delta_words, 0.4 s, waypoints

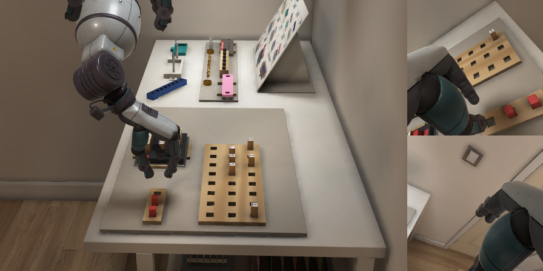R -133 245 900, 0 100 0, 98 0 -21, 119, tips 21 -14 152, 30 130 154, 6 130 155. L -106 685 1183, 1 100 1, -100 1 -6, 10, tips 22 -37 154, 23 -80 155, 9 -55 93. Camera 768, 0 45 89, 100 1 0

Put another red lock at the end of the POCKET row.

R down 1i500500500m500500500 L left 8 down 12 near 43 cw 1 open 1t500500500i500500500m500500500
